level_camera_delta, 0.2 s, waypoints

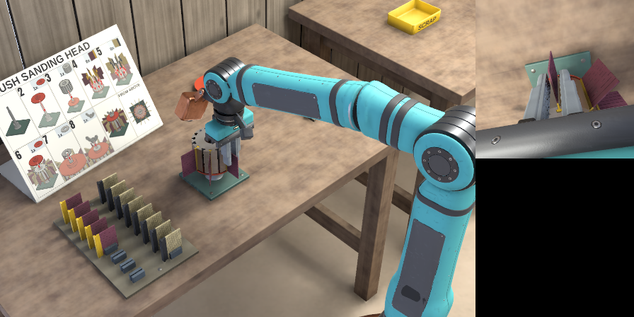R -45 1114 1300, 1 100 0, -75 1 -66, 14. Camera 2025, -2 65 76, 100 3 0

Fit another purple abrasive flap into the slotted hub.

R500478500500501500500
